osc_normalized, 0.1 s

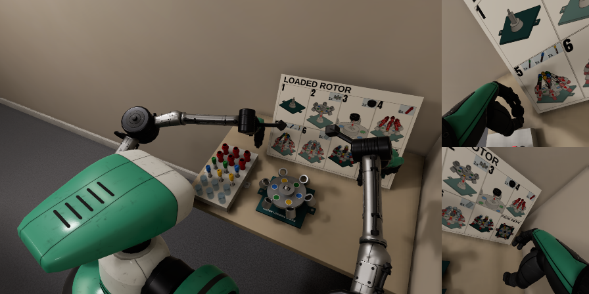R 648 -353 147, 0 0 -100, 98 -19 0, 59, tips 15 10 124, 24 83 126, 6 84 125, -10 40 66, -21 39 59. L 678 26 33, 0 -1 -100, -90 -44 1, 23, tips 15 -29 124, 24 -66 125, 6 -66 125, -9 -40 61, -21 -40 55. Base. Camera 85 -391 806, 47 49 -73, 62 -78 -12

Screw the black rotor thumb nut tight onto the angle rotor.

[0.000, 0.000, 0.000, 0.000, 0.000, 0.000, -0.22, 0.000, 0.000, 0.000, 0.000, 0.000, 0.000, 0.000, 0.000, 0.000, 0.000, 0.000, 0.000, 0.000, 0.000, 0.000, -0.070, -0.103, 0.057, -0.002, -0.004, -0.055, 0.83, -0.001, 0.033, 0.013, 0.002, -0.015, 0.002, 0.002, -0.018, 0.006, 0.000, 0.000, -0.006, -0.003, 0.001, -0.009, 0.000, 0.000, 0.000]
